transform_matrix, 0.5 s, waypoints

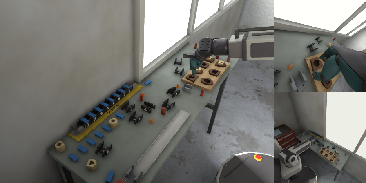R 593 159 90, 1 -1 -100, 79 -61 1, 27, tips 15 16 122, 15 79 123, 6 36 87, -8 32 78, -18 32 70. Base. Camera -68 1010 761, 63 -46 -62, -59 -81 0
matrix: 0.611 0.792 0.010 0.593 0.792 -0.611 -0.009 0.159 -0.001 0.013 -1.000 0.090; gripper: 0.027; thumb: 0.015 0.016 0.122; index: 0.015 0.079 0.123; middle: 0.006 0.036 0.087; ring: -0.008 0.032 0.078; little: -0.018 0.032 0.070
base: 0.000 0.000 0.000

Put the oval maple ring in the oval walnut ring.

matrix: 0.208 0.978 0.006 0.586 0.978 -0.208 0.002 0.364 0.003 0.005 -1.000 0.091; middle: 0.006 0.036 0.086; ring: -0.008 0.031 0.077
